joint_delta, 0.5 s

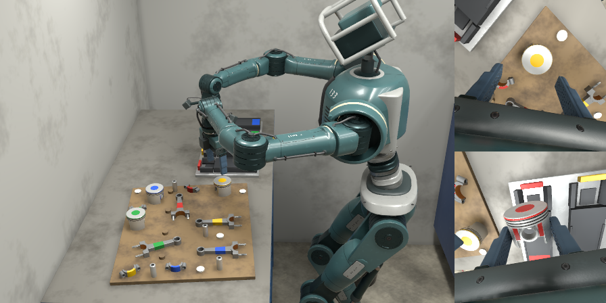R joints 93 11 -91 69 95 -86 43, 534 -4 117, 1 8 -100, 27 -96 -8, 57. L joints 95 39 -92 97 98 -86 -79, 474 146 120, -2 -10 -100, -69 73 -5, 80. Torso joints 389. Base. Camera 16 1644 1025, 24 -84 -48, -97 -25 -4

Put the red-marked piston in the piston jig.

R475458477430476500535490 L486493474484447495454500
